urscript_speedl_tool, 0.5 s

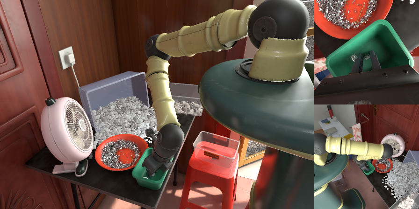R -35 621 574, -29 92 27, 68 0 73, 21. Camera 640, -1 51 86, 100 3 0

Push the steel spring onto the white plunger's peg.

speedl(in_tool([0.008, -0.001, -0.019, 0.09, -0.03, -0.27]), a=5)
rq_move(194)
